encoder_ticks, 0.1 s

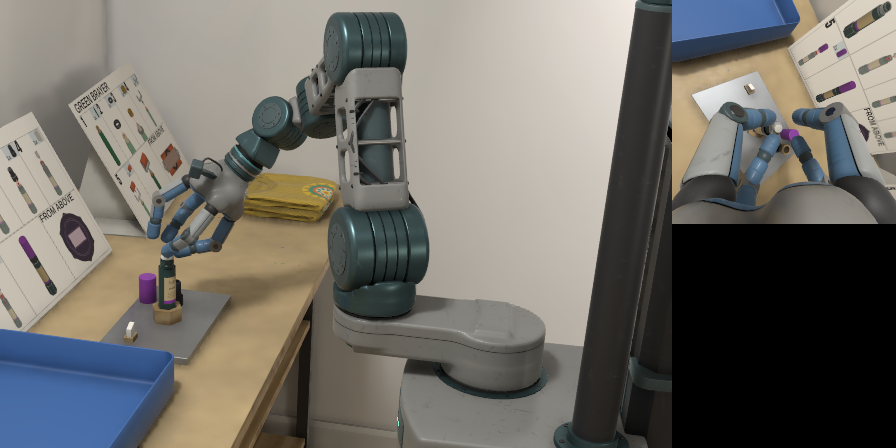R joints 1 64 14 121 -47 27 37, 572 -211 150, 64 18 -75, 30 -95 2, 36, tips 0 -27 157, 28 0 158, 0 27 157, -22 0 155. Torso joints 507. Base. Camera 142 1242 761, 11 -93 -36, -99 -13 5
2062,2773,2202,3427,1509,2358,2466,36,0,-27,157,28,0,158,0,27,157,-22,0,155,507,0,0,2048

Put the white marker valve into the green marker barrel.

2058,2673,2217,3276,1631,2523,2458,36,0,-27,157,27,0,158,0,28,157,-34,0,160,507,0,0,2048
